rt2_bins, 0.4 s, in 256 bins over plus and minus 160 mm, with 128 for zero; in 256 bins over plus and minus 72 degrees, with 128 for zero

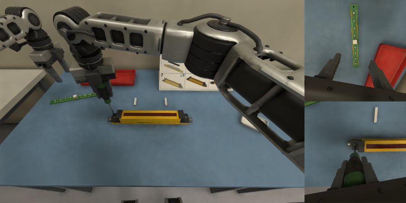R 419 152 174, 0 0 -100, 17 -99 0, 29. L 571 379 152, 0 0 -100, 100 -5 0, 63. Base. Head -2 49. Camera 118 -3 465, 66 -3 -75, -4 -100 0

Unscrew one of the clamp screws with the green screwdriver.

0 127 129 129 128 128 63 210 128 128 128 128 128 128 108 128 128 128 128 128
